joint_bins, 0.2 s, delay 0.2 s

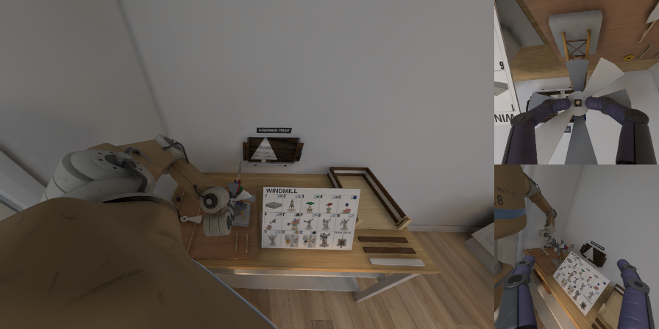R joints 41 56 -15 84 -83 53 104, 383 -260 546, 5 100 -7, 95 -3 30, 126, tips 0 -74 146, 0 74 147. L joints 45 58 -99 123 -42 -97 77, 315 420 227, 61 50 -62, -64 77 0, 19, tips 0 20 131, 0 -16 131. Torso joints 696. Base. Head 48 41. Camera 71 62 814, 50 56 -66, 74 -67 0

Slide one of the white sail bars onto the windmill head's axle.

128 128 128 128 128 128 128 255 128 128 128 128 128 128 131 128 125 127 125 130 132 9 128 128 128 128 128 128 128 128 128 128 128 128
